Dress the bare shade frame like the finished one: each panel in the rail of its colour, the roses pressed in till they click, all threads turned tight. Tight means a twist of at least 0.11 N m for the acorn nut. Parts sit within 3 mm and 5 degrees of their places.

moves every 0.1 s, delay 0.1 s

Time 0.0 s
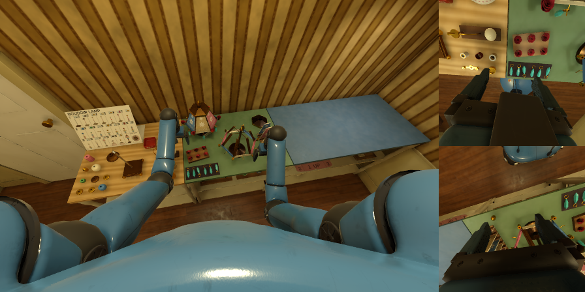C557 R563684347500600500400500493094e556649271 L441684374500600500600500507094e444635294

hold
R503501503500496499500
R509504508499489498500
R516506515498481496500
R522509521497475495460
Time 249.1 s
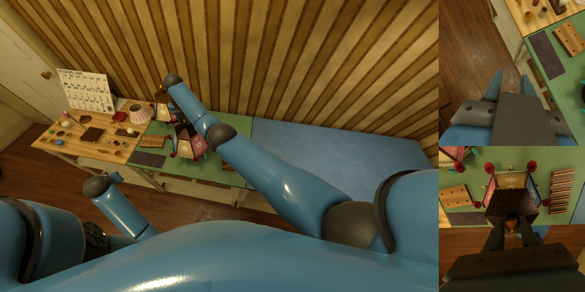C557 R455647382500600500600500506034e503593318 L374672311460584538573504569041e452651238

hold
R500500500500501500500
R500500500500506500500
R500500500500523500500
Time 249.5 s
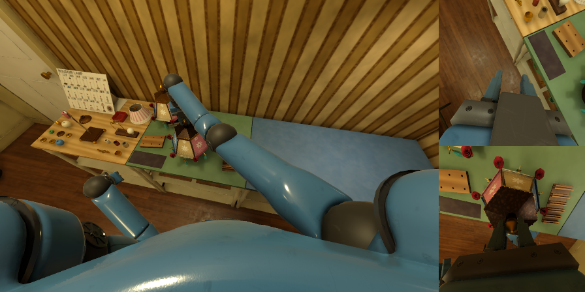C557 R455647382500600500598500520025e503592318 L374672311460584538573504569041e452651238

R500500500500542500500
R500500500500550500500
R500500500500551500500
R500500500500552500500
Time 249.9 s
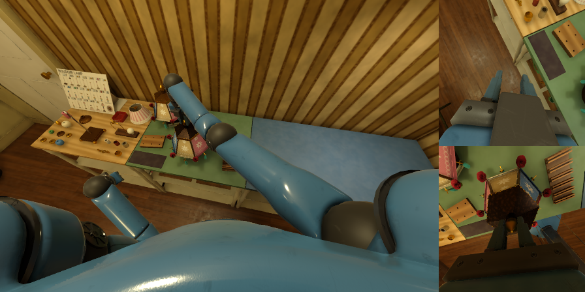C557 R455647382500600500592500460025e503592318 L374672311460584538573504569041e452651238

R500500500500552500500
R500500500500552500500
R500500500500552500500
R500500500501552500500
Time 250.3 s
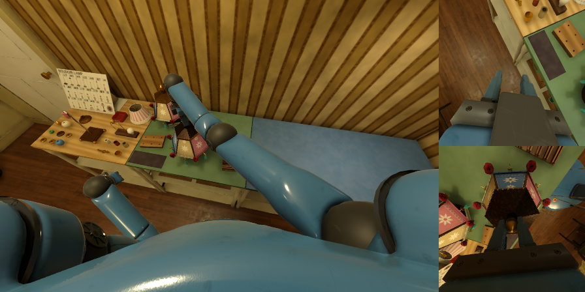C557 R455647382500600499536499407025e503592318 L374672311460584538573504569041e452651238

R500500500501552500500
R499500500500551500500
R499500500500551500500
R499500500500552500500
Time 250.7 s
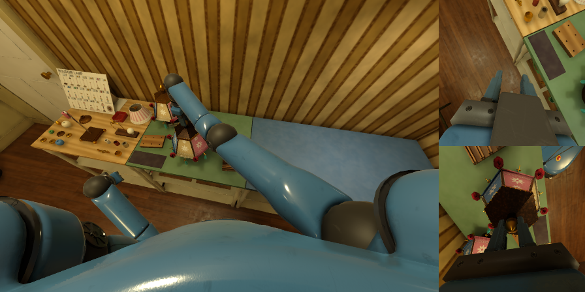C557 R455647382500600500460500408025e503593318 L374672311460584538573504569041e452651238

R500500500500552500500
R500500500501552500500
R500500500501552500500
R500499500500552500500
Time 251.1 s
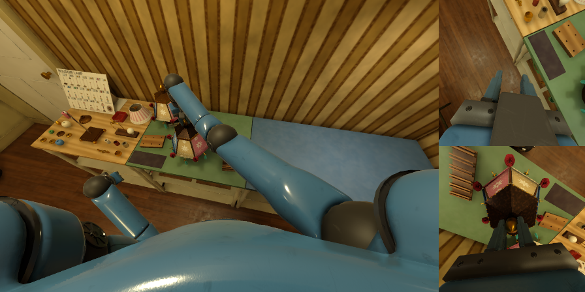C557 R455647381499600500407500464025e503593318 L374672311460584538573504569041e452651238

R500499500500552500500
R500499500500551500500
R500499500500551500500
R500499500500552500500
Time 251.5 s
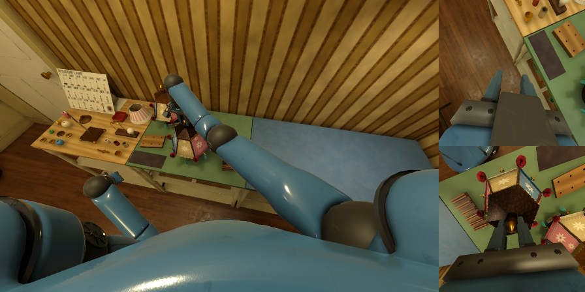C557 R455647381500600500408500540025e503594318 L374672311460584538573504569041e452651238

R500499500500552500500
R500499500500552500500
R500499500500552500500
R500499500500552500500
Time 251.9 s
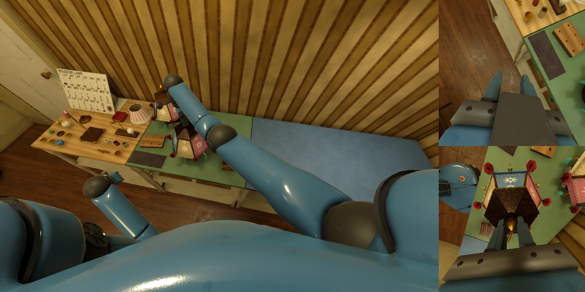C557 R455647382500600500464500593025e503594318 L374672311460584538573504569041e452651238

R500499500500549500500
R500499500500540500500
R500499500500530499500
R500499500500525499500
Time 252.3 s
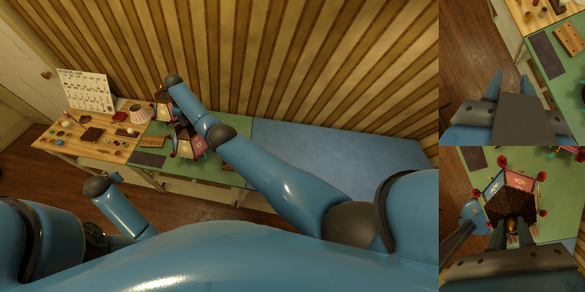C557 R455647382500600500528500596026e503593318 L374672311460584538573504569041e452651238

R500499500501524500500
R501500500501523500500
R501500500500522500500
R500500500500514500500
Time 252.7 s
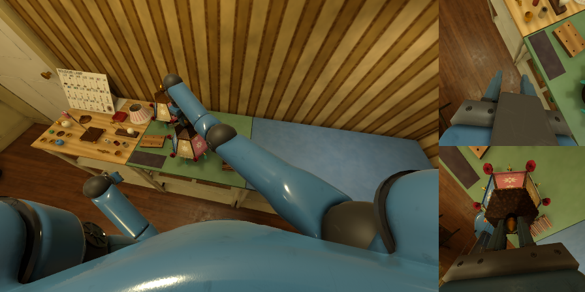C557 R455647382501600500559499581026e503593318 L374672311460584538573504569041e452651238

R500500500
R500500500500502500500
hold
hold
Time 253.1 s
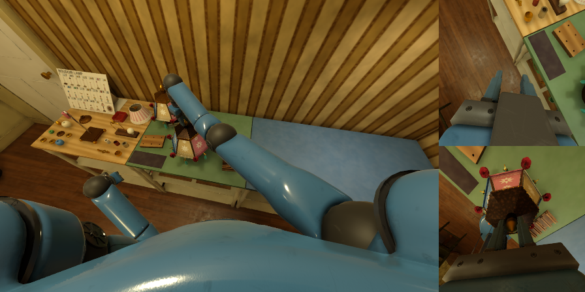C557 R455647382501600500566499575025e503592318 L374672311460584538573504569041e452651238

R500500500500500500510
R500500500500500500509
hold
hold
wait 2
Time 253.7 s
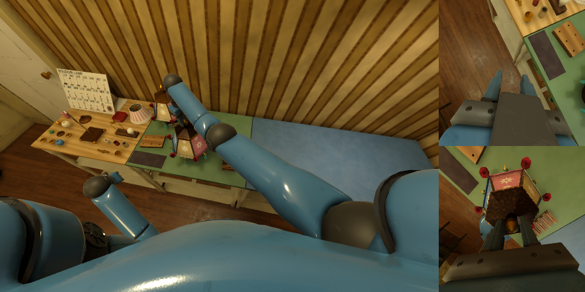C557 R455647382501600500566499575034e503592318 L374672311460584538573504569041e452651238

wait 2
R500499499500487500500
R500499500500474500500
R500500500500470500500
R501500500500472500482
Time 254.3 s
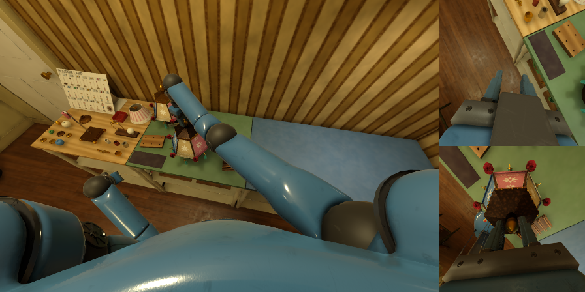C557 R455647382501600500550499587034e503592318 L374672311460584538573504569041e452651238

R501500500500483500500
R500500500
R500500500500501500500
R500500500500503500500
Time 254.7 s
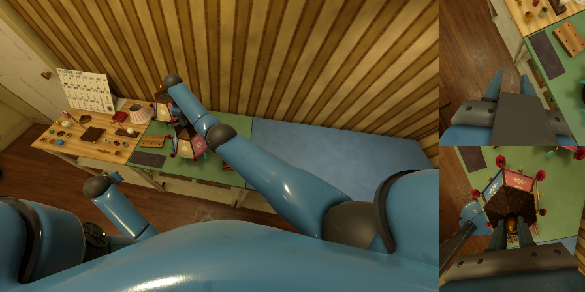C557 R455647382501600501525499597025e503593318 L374672311460584538573504569041e452651238

R500500500500503500500
R500500500500504500500
R500500500500511500500
R500500500500517500500
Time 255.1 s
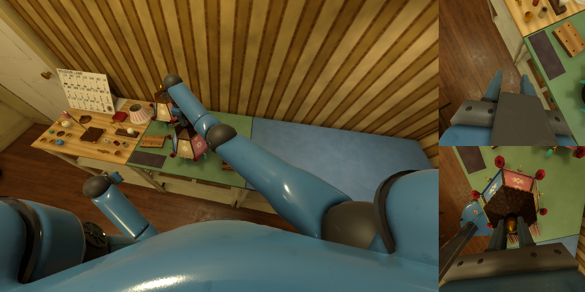C557 R455647382501600501528499596025e503593318 L374672311460584538573504569041e452651238

R500500500500520500500
R501500500500520500500
R501500500500520500500
R500500500500519500500
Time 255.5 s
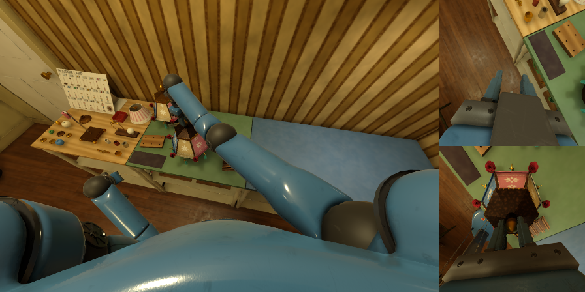C557 R455647382501600500553499585026e503592318 L374672311460584538573504569041e452651238

R500500500500512500500
hold
hold
R500500500500500500510
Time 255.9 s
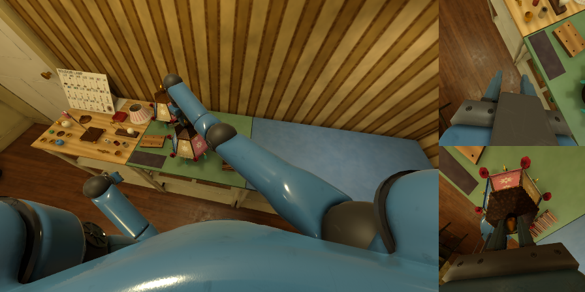C557 R455647382501600500567499574025e503592318 L374672311460584538573504569041e452651238

R500500500500500500509
hold
hold
hold
hold
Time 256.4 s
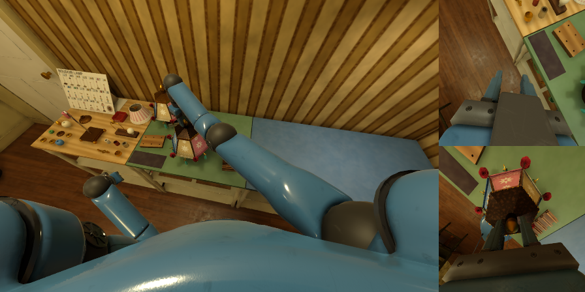C557 R455647382501600500567499574034e503592318 L374672311460584538573504569041e452651238

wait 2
R500500500500487500500
R500500500500473500500
R500499500500468500500
R500500499500471500482
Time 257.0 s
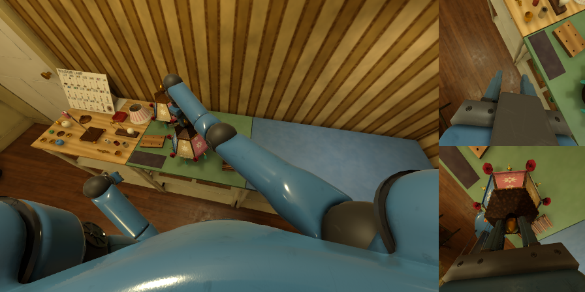C557 R455647382501600500551499586034e503592318 L374672311460584538573504569041e452651238

R500500499500483500500
R500500500500496500500
hold
R501499500500502500500
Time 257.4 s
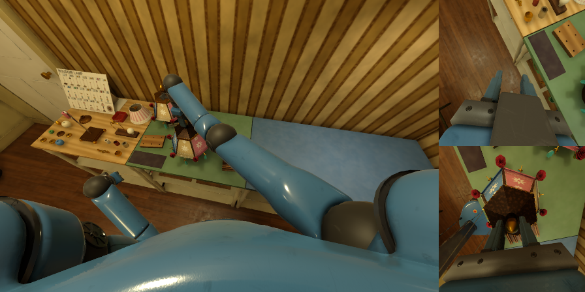C557 R455647382501600500526499597026e503592318 L374672311460584538573504569041e452651238

R501499500500503500500
R501499500500505500500
R500499500500511500500
R500499500500517500500
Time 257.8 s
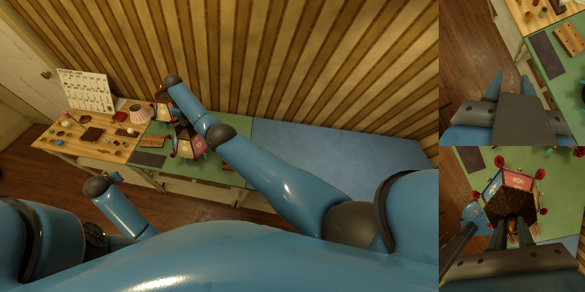C557 R455647382501600500529499596025e503593318 L374672311460584538573504569041e452651238

R500499500500519501500
R500499500500520501500
R500499500500520500500
R500499500500518500500
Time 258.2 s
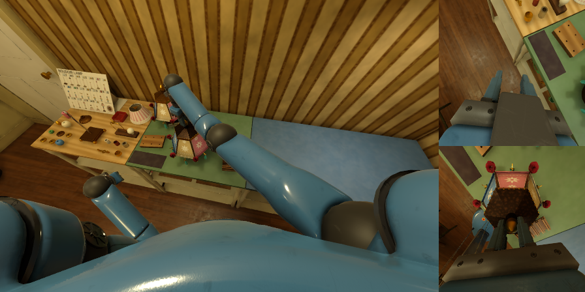C557 R455647382500600500553500585026e503593318 L374672311460584538573504569041e452651238

R500500500501512500500
hold
hold
R501500499500500500510
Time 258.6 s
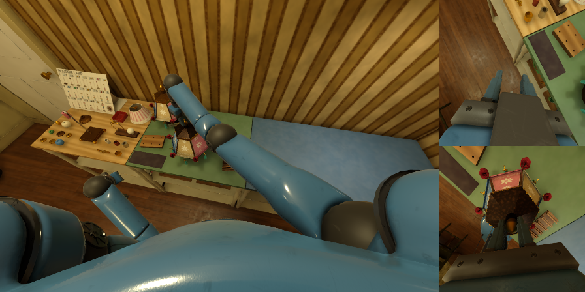C557 R455647382500600501567499574025e503593318 L374672311460584538573504569041e452651238

R501500499500500500509
hold
hold
hold
